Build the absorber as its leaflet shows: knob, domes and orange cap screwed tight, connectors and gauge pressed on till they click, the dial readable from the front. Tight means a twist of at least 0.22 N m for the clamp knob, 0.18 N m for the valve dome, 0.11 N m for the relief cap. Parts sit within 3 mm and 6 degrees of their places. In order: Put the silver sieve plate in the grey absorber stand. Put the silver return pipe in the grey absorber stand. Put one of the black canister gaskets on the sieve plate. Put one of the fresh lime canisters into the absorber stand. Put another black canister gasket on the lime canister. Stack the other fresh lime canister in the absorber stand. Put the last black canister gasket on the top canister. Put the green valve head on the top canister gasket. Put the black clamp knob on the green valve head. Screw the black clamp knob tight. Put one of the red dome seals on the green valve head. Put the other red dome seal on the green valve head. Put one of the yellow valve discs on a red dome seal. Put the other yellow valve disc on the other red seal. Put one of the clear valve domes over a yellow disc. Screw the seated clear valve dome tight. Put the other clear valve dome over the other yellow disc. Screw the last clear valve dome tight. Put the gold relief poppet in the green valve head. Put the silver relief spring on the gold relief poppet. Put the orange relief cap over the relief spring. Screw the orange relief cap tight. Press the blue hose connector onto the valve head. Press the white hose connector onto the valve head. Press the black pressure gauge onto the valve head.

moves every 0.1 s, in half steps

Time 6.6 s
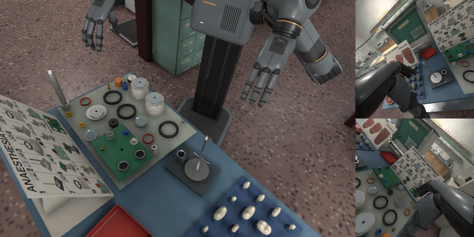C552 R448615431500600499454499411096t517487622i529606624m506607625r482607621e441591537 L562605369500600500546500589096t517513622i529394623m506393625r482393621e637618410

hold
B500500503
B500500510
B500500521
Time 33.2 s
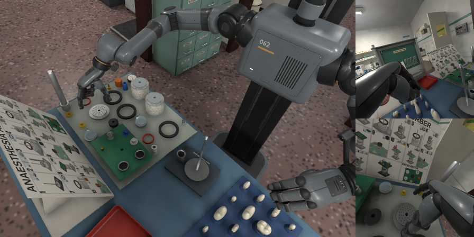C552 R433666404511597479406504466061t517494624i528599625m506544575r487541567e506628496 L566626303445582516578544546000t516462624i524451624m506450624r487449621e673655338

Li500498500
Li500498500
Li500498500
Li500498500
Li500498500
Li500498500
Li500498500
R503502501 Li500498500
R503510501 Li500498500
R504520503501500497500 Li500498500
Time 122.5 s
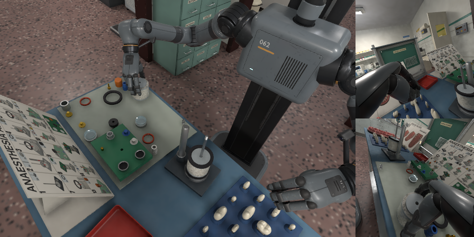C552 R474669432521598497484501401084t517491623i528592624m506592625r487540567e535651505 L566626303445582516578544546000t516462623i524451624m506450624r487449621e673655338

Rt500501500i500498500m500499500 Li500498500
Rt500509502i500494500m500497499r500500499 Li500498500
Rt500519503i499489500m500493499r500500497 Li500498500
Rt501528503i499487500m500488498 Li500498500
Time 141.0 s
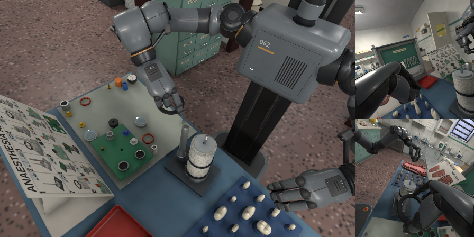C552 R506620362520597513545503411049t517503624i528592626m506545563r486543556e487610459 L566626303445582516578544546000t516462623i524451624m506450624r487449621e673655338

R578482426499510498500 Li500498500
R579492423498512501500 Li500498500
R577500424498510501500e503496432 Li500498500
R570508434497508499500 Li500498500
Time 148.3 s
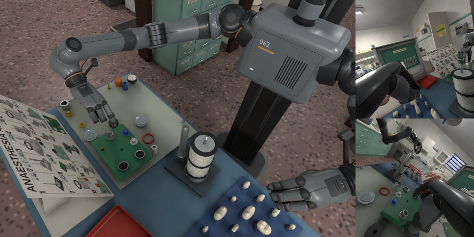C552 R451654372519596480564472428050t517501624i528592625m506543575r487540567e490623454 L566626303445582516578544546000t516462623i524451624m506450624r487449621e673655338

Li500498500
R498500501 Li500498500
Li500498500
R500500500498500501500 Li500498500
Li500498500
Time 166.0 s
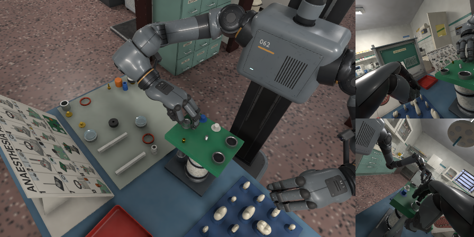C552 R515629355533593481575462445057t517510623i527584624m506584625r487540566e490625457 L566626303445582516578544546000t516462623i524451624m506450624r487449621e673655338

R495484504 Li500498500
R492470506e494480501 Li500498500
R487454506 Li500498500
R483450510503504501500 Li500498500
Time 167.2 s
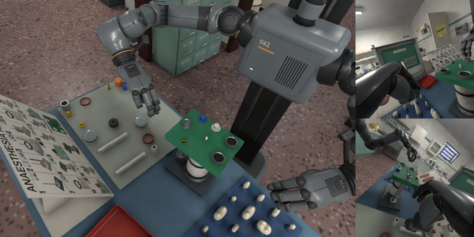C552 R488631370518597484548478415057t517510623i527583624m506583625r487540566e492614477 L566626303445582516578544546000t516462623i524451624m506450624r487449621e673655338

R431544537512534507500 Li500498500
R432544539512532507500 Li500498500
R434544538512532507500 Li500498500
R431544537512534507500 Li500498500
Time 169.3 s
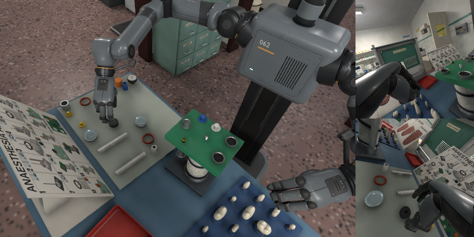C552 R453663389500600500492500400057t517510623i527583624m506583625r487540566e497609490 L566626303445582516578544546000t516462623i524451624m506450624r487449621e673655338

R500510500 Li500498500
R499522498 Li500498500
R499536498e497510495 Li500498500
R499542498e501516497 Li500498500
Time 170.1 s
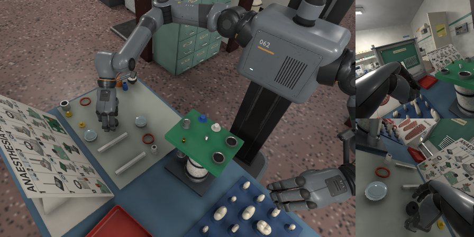C552 R452676389500600500493500400057t517510623i527583624m506583625r487540566e497615488 L566626303445582516578544546000t516462623i524451624m506450624r487449621e673655338

Li500498500
Li500498500
Rt500502500i500498500m500498500 Li500498500
R500500500t500505500i499495500m500495500 Li500498500
Rm500495500 Li500498500
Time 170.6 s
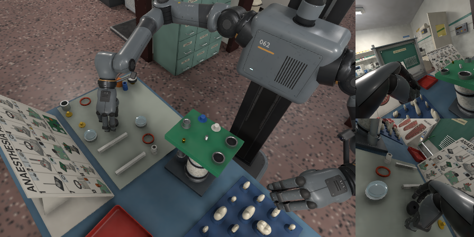C552 R452676389500600500492500400051t517513623i527580624m506580625r487540566e497615488 L566626303445582516578544546000t516462623i524451624m506450624r487449621e673655338

Rt500505500i500495500m500495500 Li500498500
Rt500504500i500495500m500495500 Li500498500
Rt500504500i500495500m500495500 Li500498500
Rt500504500i500495500m500495500 Li500498500
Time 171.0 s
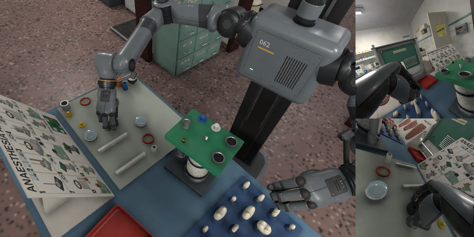C552 R452676389500600500492500400040t517518623i526575624m506574625r487540566e497615488 L566626303445582516578544546000t516462623i524451624m506450624r487449621e673655338

Rt500504500i500496500m500495500 Li500498500
Rt500504500i500496500m500495500 Li500498500
Rt500504500i500496500m500495500 Li500498500
Rt500504500i500496500m500494500 Li500498500
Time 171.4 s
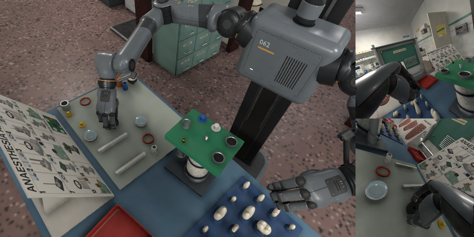C552 R452676389500600500492500400031t517522624i526570624m506569625r487540566e497615488 L566626303445582516578544546000t516462623i524451624m506450624r487449621e673655338

Rt500501500i500496500m500497500 Li500498500
Rt500502500i500499500 Li500498500
Rt501508498i500498499m500497498r500500499 Li500498500
Rt501515497i500496499m500494497r500500497 Li500498500
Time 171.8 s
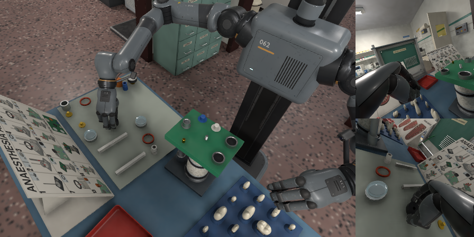C552 R452676389500600500492500400029t517522623i526569624m506568625r487540566e497615488 L566626303445582516578544546000t516462623i524451624m506450624r487449621e673655338

Rt501517496i500494498m500493497 Li500498500
Ri499492498m500492497r500500497 Li500498500
R500494500m500491497r500500497 Li500498500
R500484500 Li500498500
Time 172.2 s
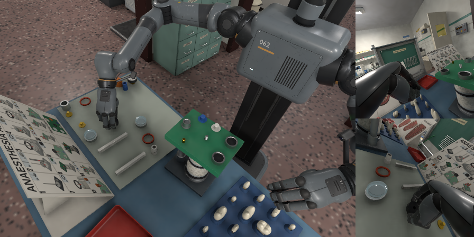C552 R452676389500600500492500400028t517524623i525569624m506568624r487540563e497615488 L566626303445582516578544546000t516462623i524451624m506450624r487449621e673655338

R500470500r500500497 Li500498500
R500458500 Li500498500
R500460500r500500497 Li500498500
R502470499 Li500498500
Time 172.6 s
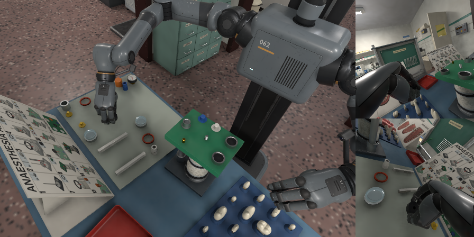C552 R452669389500600500492500400028t517524623i525568624m506567624r487540559e497611489 L566626303445582516578544546000t516462623i524451624m506450624r487449621e673655338

R502484499 Li500498500
R500494500r500501499 Li500498500
Li500498500
Li500498500
Rr500501499 Li500498500
Li500498500
Li500498500
R498500501 Li500498500
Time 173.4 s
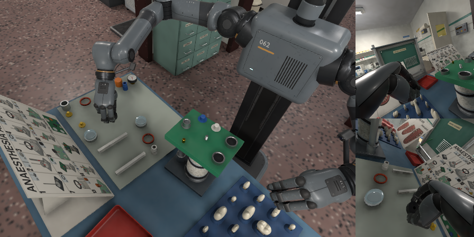C552 R452667389500600500492500400028t517524623i525568624m506567624r487542557e497611489 L566626303445582516578544546000t516462623i524451624m506450624r487449621e673655338

Li500498500
R500500500 Li500498500
Li500498500
Li500498500
R502494499 Li500498500
R502484499 Li500498500
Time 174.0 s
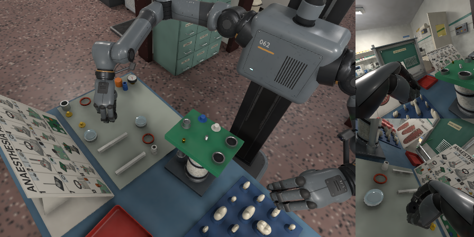C552 R452666388500600500492500400028t517524623i525568624m506567624r487542557e497611489 L566626303445582516578544546000t516462623i524451624m506450624r487449621e673655338

R505466497 Li500498500
R514444491500502500500 Li500498500
R529430482500506500500 Li500498500
R552430469500508500500 Li500498500
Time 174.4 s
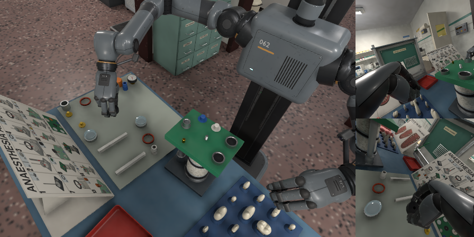C552 R457654386500600500489500401028t517524623i525568624m506567624r487542557e497605490 L566626303445582516578544546000t516462623i524451624m506450624r487449621e673655338

R569434459500510500500 Li500498500
R575438453500512500500 Li500498500
R575440453500514500500 Li500498500
R575440453500514500500 Li500498500
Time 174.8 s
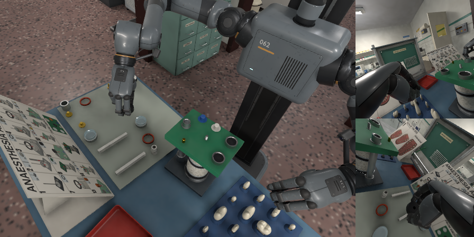C552 R471642377500600500481500402028t517524623i525568624m506567624r487542557e496601488 L566626303445582516578544546000t516462623i524451624m506450624r487449621e673655338

R575440453499512498500 Li500498500
R575440453499512498500 Li500498500
R575440453500512500500 Li500498500
R575440453500512500500 Li500498500
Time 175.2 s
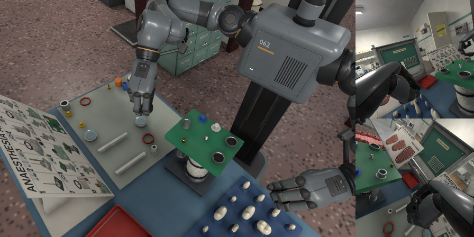C552 R489627366500600500471500404028t517524623i525568624m506567624r487542557e492603478 L566626303445582516578544546000t516462623i524451624m506450624r487449621e673655338

R574442452499512498500 Li500498500
R578444450499512498500 Li500498500
R581452451500512500500 Li500498500
R584464449500512500500 Li500498500
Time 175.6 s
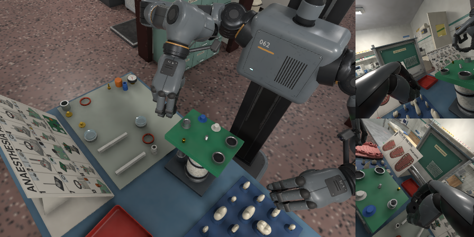C552 R507616355500600500461500408028t517524623i525568624m506567624r487542557e487604459 L566626303445582516578544546000t516462623i524451624m506450624r487449621e673655338

R587476446500512500500 Li500498500
R589488445500512500500 Li500498500
R586500448500512500500 Li500498500
R571514458500510500500 Li500498500
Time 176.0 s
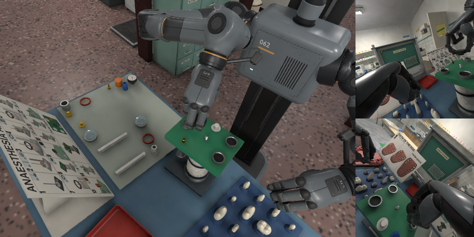C552 R526614343500600500453500412028t517524623i525568624m506567624r487542557e488603436 L566626303445582516578544546000t516462623i524451624m506450624r487449621e673655338

R548524471498506501500 Li500498500
R523528487 Li500498500
R506524499499500498500 Li500498500
R499514503 Li500498500
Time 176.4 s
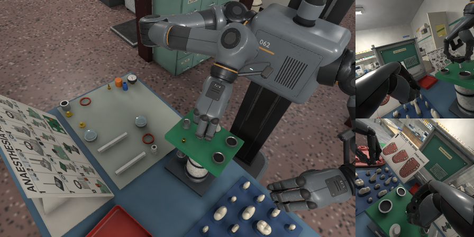C552 R530620340500600500451500413028t517524623i525568624m506567624r487542557e490605430 L566626303445582516578544546000t516462623i524451624m506450624r487449621e673655338

Li500498500
Li500498500
Li500498500
Li500498500
Li500498500
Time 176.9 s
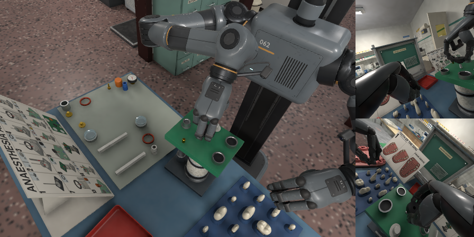C552 R530620340500600500451500413028t517524623i525568624m506567624r487542557e490605430 L566626303445582516578544546000t516462623i524451624m506450624r487449621e673655338

Li500498500
Li500498500
R500502500 Li500498500
R501508502 Li500498500
R502514504 Li500498500
R501516502e497502508 Li500498500
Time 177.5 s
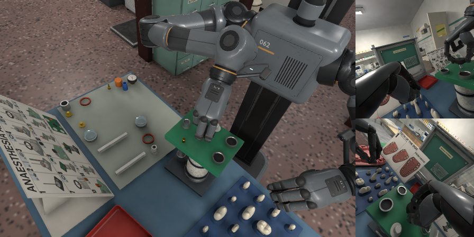C552 R530621341500600500451500413028t517524623i525568624m506567624r487542557e489606431 L566626303445582516578544546000t516462623i524451624m506450624r487449621e673655338

R498512501 Li500498500
Li500498500
R499510498 Li500498500
Li500498500
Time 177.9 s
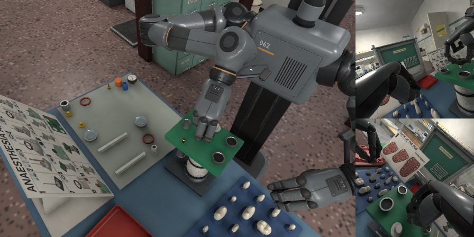C552 R530622341500600499451499413028t517523623i525568624m506567624r487542557e489605431 L566625303445582516577544546000t516462623i524451624m506450624r487449621e672656338

Ri500494499m500493498r500501500 Li500498500
R500508500 Li500498500
R500502500 Li500498500
R500496500 Li500498500
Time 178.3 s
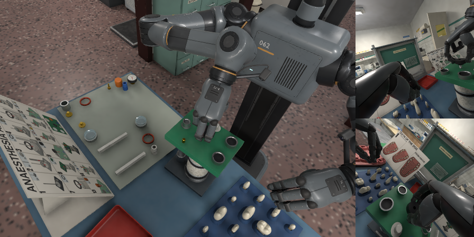C552 R530622341500600499451499413028t517524623i525568624m506567624r486543557e489605431 L566626303445582516577544546000t516462623i524451624m506450624r487449621e672656338

R500490500500500500500 Li500498500
R500486500 Li500498500
Li500498500
R500496500 Li500498500
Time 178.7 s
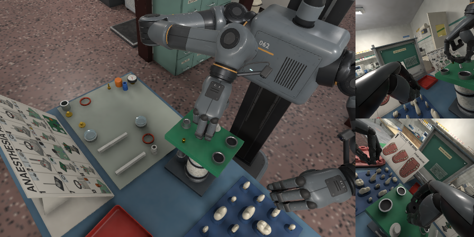C552 R530620341500600499451499413028t517524623i525568624m506567625r486543557e489604431 L566626303445582516578544546000t516462623i524451624m506450624r487449621e672656338

Li500498500
Li500498500
Li500498500
Li500498500
R500502500 Li500498500
R502510499 Li500498500
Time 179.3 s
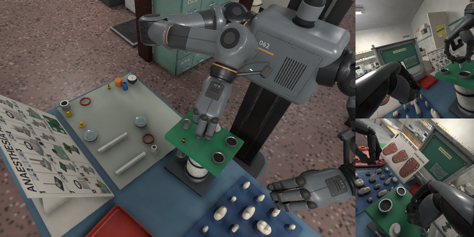C552 R530620341500600499451499413028t517524623i525568624m506567625r486543557e489604431 L566626303445582516578544546000t516462623i524451624m506450624r487449621e672656338

R502514499499500503500 Li500498500
R500516500 Li500498500
R500514500500500500500 Li500498500
Li500498500
